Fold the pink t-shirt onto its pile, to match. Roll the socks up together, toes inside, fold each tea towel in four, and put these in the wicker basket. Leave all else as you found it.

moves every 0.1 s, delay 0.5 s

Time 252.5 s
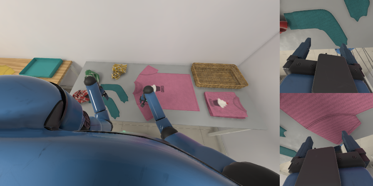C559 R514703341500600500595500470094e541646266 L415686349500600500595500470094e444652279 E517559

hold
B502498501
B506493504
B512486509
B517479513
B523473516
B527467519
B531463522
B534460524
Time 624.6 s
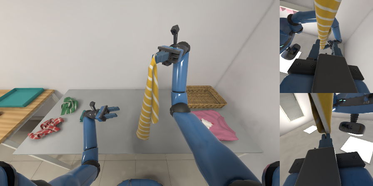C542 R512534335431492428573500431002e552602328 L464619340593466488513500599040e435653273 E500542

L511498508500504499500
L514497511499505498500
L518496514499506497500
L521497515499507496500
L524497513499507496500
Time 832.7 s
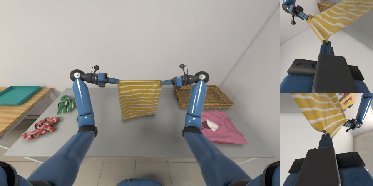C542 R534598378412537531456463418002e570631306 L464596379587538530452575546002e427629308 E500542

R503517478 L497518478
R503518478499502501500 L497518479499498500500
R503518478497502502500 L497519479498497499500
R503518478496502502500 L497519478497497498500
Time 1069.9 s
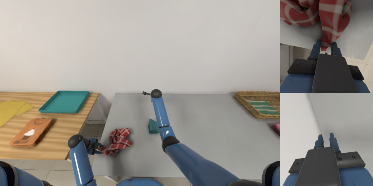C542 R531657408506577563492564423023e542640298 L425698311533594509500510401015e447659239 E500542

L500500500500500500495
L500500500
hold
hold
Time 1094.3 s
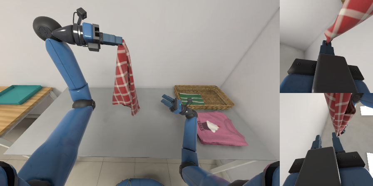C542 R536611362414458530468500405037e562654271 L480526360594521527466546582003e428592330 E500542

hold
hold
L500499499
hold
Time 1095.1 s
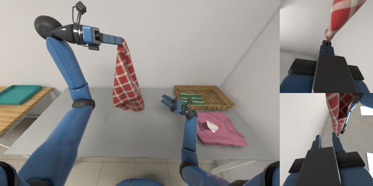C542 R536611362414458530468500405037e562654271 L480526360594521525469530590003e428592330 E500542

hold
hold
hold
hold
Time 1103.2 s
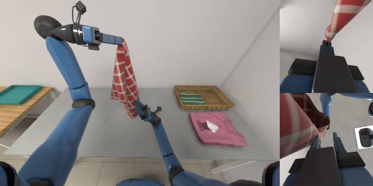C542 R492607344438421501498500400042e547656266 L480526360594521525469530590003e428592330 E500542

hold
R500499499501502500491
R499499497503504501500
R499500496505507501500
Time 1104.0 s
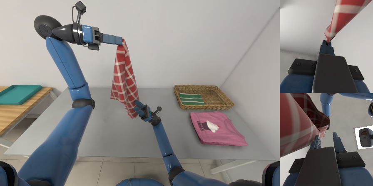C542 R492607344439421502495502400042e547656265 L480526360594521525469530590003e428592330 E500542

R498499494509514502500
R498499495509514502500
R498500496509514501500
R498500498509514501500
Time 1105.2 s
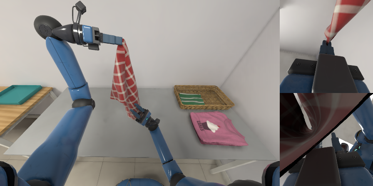C542 R489606339446416507441533426033e547657259 L480526360594521525469530590003e428592330 E500542

R496498500509514502500
R496498500509514502500
R496499501508514501500
R497499502508514501500
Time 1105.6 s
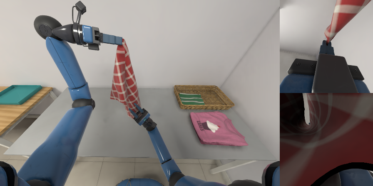C542 R487606339449414506426540446033e546657261 L480526360594521525469530590003e428592330 E500542

R497498503509514501500
R496497504509515501500
R496497505509515501500
R496497506509514502500
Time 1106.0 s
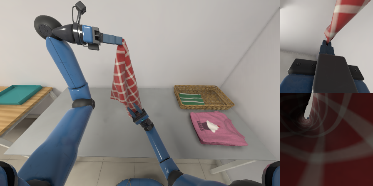C542 R486606340452412505415544472033e544656263 L480526360594521525469530590003e428592330 E500542

R496496507509513502500
R497497506507512501500
R498497506506511501500
R498498504505508500500
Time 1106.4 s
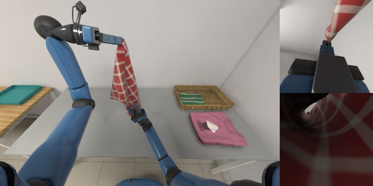C542 R484605341455411504411545495033e542655266 L480526360594521525469530590003e428592330 E500542

R499498502503505500500
R500499501
hold
R500500500500500500500
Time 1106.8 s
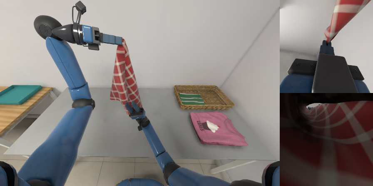C542 R483604344458409502411542520033e540654270 L480526360594521525469530590003e428592330 E500542

hold
hold
hold
hold
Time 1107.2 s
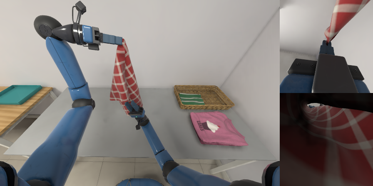C542 R482603345458409501412541525033e540653272 L480526360594521525469530590003e428592330 E500542

hold
hold
hold
hold
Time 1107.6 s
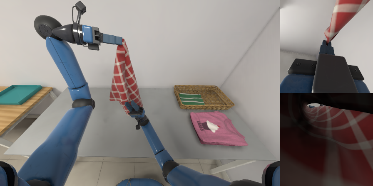C542 R482603345458409501412541525033e540653272 L480526360594521525469530590003e428592330 E500542

hold
hold
R501499501
R501499502
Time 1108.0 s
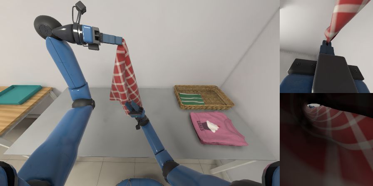C542 R482603345458409501412541525033e540653272 L480526360594521525469530590003e428592330 E500542

R501499504
R502499506
R503498508
R503497509
R502496508
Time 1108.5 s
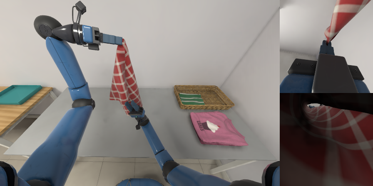C542 R482603346458409501412541525033e540653272 L480526360594521525469530590003e428592330 E500542

R501494506
R500491504
R500490502
R499490501
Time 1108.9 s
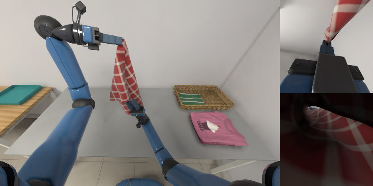C542 R483603349458409501412541525033e539652275 L480526360594521525469530590003e428592330 E500542

R499490500
R498489500
R498490500
R498491500
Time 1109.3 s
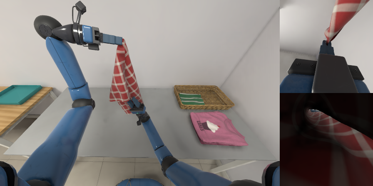C542 R484600351458409501412541525033e539651276 L480526360594521525469530590003e428592330 E500542

R498492500
R499494499
R499497499
hold
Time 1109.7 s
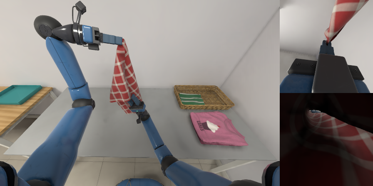C542 R483595351458409501412541525033e538651277 L480526360594521525469530590003e428592330 E500542

R500499500
hold
hold
hold
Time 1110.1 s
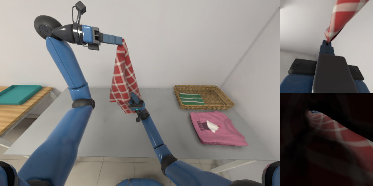C542 R482592351458409501412541525033e538651277 L480526360594521525469530590003e428592330 E500542

hold
hold
hold
R500500500501500500467
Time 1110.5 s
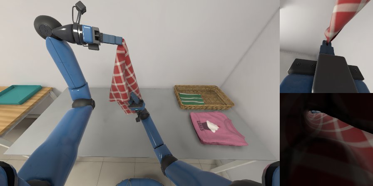C542 R482592351458409501412541525033e538651277 L480526360594521525469530590003e428592330 E500542

hold
hold
hold
hold
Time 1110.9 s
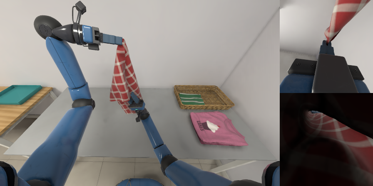C542 R482592351458409501412541525033e538651277 L480526360594521525469530590003e428592330 E500542

hold
hold
hold
hold
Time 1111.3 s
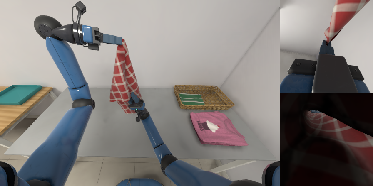C542 R482592352458409500412541526022e538651278 L480526360594521525469530590003e428592330 E500542

hold
hold
hold
hold
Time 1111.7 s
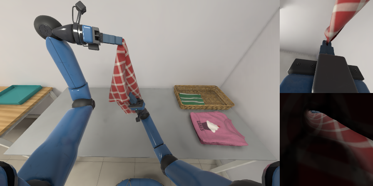C542 R482592352458409500412541526002e538651278 L480526360594521525469530590003e428592330 E500542

hold
hold
hold
hold
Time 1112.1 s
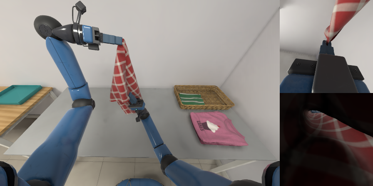C542 R482592352458409500412541526002e538651278 L480526360594521525469530590003e428592330 E500542

hold
hold
hold
hold
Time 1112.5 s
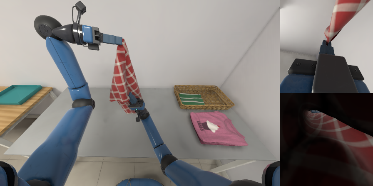C542 R482592352458409500412541526002e538651278 L480526360594521525469530590003e428592330 E500542

hold
hold
R502499500500501499500 L499500500498500500500
R504499500501502498500 L498501500496499499500
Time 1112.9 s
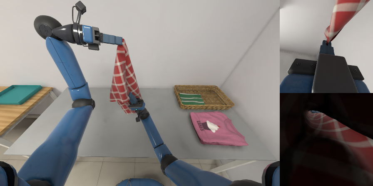C542 R482592352458409500412541526002e538651278 L480526360594521525469530590003e428592330 E500542

R507500501501503496500 L497502500492498498500
R510500502502505495500 L496503501489497498500
R512499503503506493500 L495504502486496498500
R513498504503507492500 L495505503484496497500
R513498505503508492500 L495505503483496496500
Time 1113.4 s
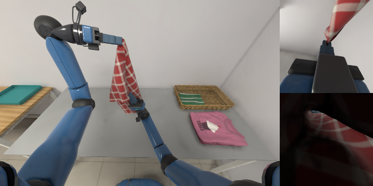C542 R483592352457410500413542526002e539651277 L480526360594521525469532589003e427592330 E500542

R513499505503508492500 L494505503482495497500
R513499505503507492500 L494505503482495497500
R513498505503507492500 L495505503483495497500
R512497505504507492500 L496506503483495497500
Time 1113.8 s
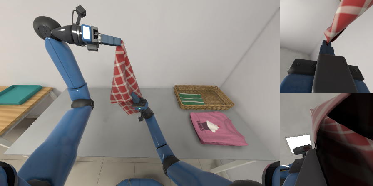C542 R487592353449414501420548534002e542652276 L478527361594523526466549580003e426592329 E500542

R512498506504507492500 L496506503483495496500
R512497506504506492500 L496506504483495496500
R511497506504506492500 L496506505483495497500
R511497506504506492500 L496507505483494497500
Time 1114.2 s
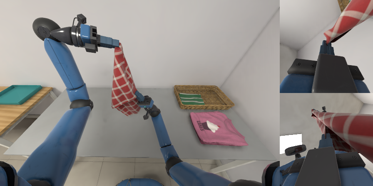C542 R494591355438422504432557547002e546652276 L475530363593525526464572559003e425593329 E500542

R511497507504506493500 L496507505483494497500
R511496507504506493500 L496507505483495497500
R511495507504506492500 L496507505483495496500
R510496507503505492500 L497507506484494496500
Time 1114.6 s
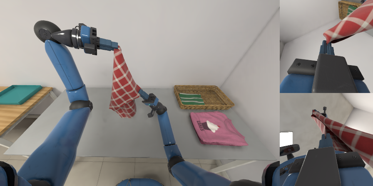C542 R498590358430429506443561555002e549652278 L474533364593527526464585538003e424594328 E500542

R510496507503505492500 L497507506484494497500
R510496507504505492500 L498507506483494497500
R510496507503504492500 L498507506483493496500
R509496507503504492500 L498508505483494496500
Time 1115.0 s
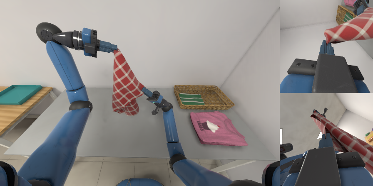C542 R504589361422438509457563565002e551651280 L472536367592530527467594508003e424595328 E500542

R509495507503504492500 L497508505484494496500
R509495507503504492500 L497507506484494497500
R509495508503504493500 L498507507483494497500
R509495508503503493500 L499508506483493496500
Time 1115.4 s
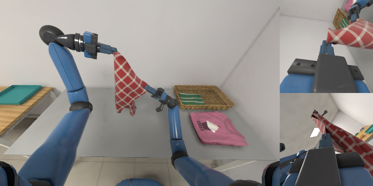C542 R508587365416447512470564570002e554649284 L471540370591532528473594481003e424596328 E500542

R508496507502503493500 L499508506484493496500
R508496507501503492500 L499507506484493497500
R508495508501503492500 L498508506484493497500
R508494508501502493500 L498508507484493496500
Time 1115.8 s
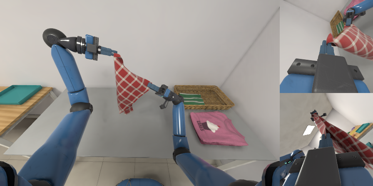C542 R512586368411456515480564574002e557647288 L470543372590534527479589459003e424597327 E500542

R508495508501502493500 L499508507484493496500
R508495508502503492500 L499508507484493496500
R508495508502503492500 L499509507484493496500
R508494508501502493500 L500509507484493496500
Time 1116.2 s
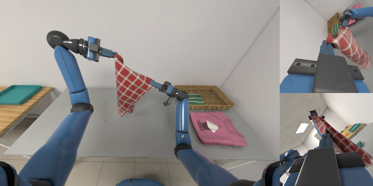C542 R515584371408466517491564577002e560644293 L469546375589536528490576436003e425599327 E500542

R507494509500502493500 L501508507484493496500
R506495509499502493500 L500508507484493496500
R507495508499502493500 L500509507484493496500
R507494508499502493500 L500509507484492496500
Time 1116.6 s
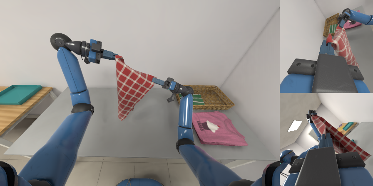C542 R519582375405477521502562578002e563640298 L469551379588538529503556417003e425600327 E500542

R507494509499501492500 L500509507484492496500
R506494509499501492500 L500509507484492497500
R505494508500502493500 L501508507485493497500
R503496505 L501504504491496498500
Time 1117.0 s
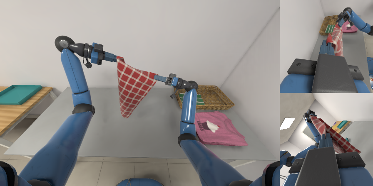C542 R522580379404486523510562578002e565635303 L469554382587539529514536408003e426601326 E500542

L500501501497498499500
hold
hold
hold
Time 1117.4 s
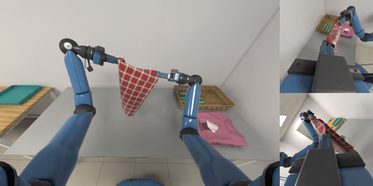C542 R525577383403499525519561577002e568629309 L469559386586542529528509404003e427602326 E500542

hold
hold
hold
hold
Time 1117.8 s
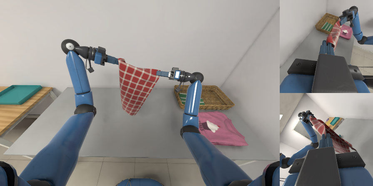C542 R525577384403499526520561577002e568629309 L469559386586542529529507405003e427602326 E500542

R503498504499500497500 L500503503493497498500
R505495508498501494500 L500507506486494496500
R506494509497501493500 L501509508483493496500
R505494509497502493500 L501509509484492496500
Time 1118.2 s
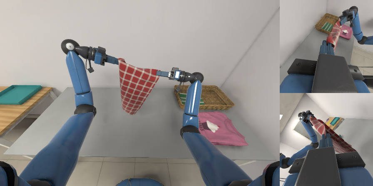C542 R525577384403499526520561577002e568629309 L469560386586542529529507405003e427602326 E500542

R505494510497502493500 L502509509484491496500
R505494510497502493500 L502509508484491496500
R505493509497502493500 L502509507485492496500
R504493508497502494500 L502509507485492496500
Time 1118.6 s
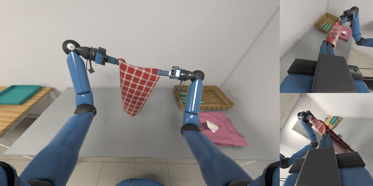C542 R527575386404505526524561575002e569624313 L469562388586543528535493406003e428602327 E500542

R504494508497502495500 L502508507486492496500
R503496507498501495500 L502507506489493497500
R502496505499501496500 L502505504492495498500
R501497503499501497500 L501503503495497499500
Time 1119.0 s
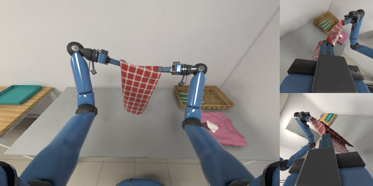C542 R529573390405516528532562572002e571617318 L470566392585545528545468416003e429602327 E500542

L500501501497499499500
hold
hold
hold
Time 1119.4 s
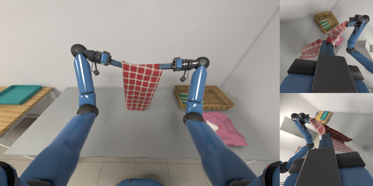C542 R531570394408525529539562568002e571611321 L471570395584546529552450430003e430603326 E500542

hold
L500499499
hold
hold
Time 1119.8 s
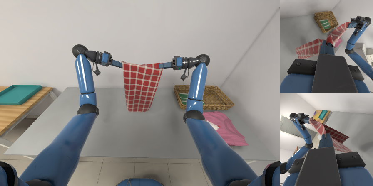C542 R531570394408526530540562568002e571611321 L471570395584546528552448432003e431603327 E500542

hold
hold
hold
hold
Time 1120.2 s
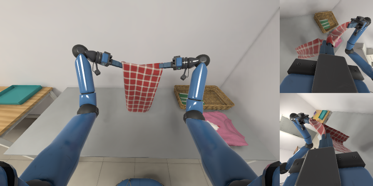C542 R531570394408526530540562568002e571611321 L471570395584546528552448432003e430603327 E500542

hold
hold
hold
hold
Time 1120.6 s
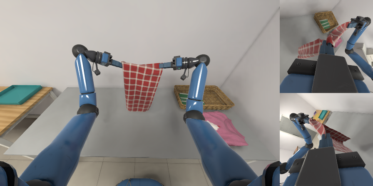C542 R531570394408526530540562568002e571611321 L471570395584546528552448432003e430603327 E500542

hold
hold
hold
hold
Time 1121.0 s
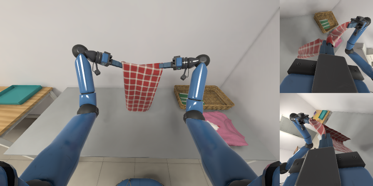C542 R531570394408526530540562568002e571611321 L471570395584546528552448432003e430603327 E500542

hold
hold
hold
hold
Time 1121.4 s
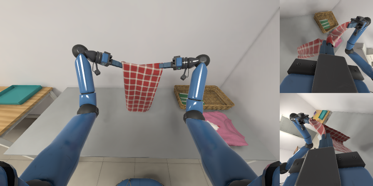C542 R531570394408526530540562568002e571611321 L471570395584546528552448432003e430603327 E500542

hold
hold
hold
hold
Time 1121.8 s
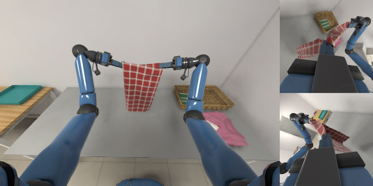C542 R531570394408526530540562568002e571611321 L471570395584546528552448432003e430603327 E500542

hold
hold
R500497498501499500500 L501500497501500499500
R500493496503499500500 L501501495503501498500
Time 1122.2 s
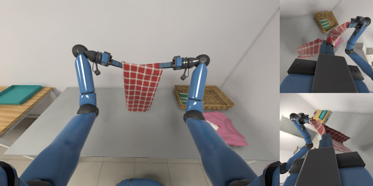C542 R531570394408526530540562568002e571611321 L471570395584546528552448432003e430603327 E500542

R500488493505499499500 L501503491505502496500
R500484491507498498500 L502503488507503495500
R500479488509497498500 L503504485508503493500
R499476486510496498500 L504505483509504492500
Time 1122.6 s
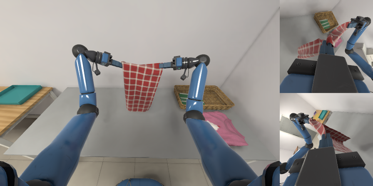C542 R531569394408526529539561569002e571610321 L471570395584545529551448431003e430603326 E500542

R498476486511496498500 L505505482510504491500
R498476486511496498500 L506504482510503490500
R497477485511496498500 L507505482509503490500
R496477485511496498500 L507505482508503490500
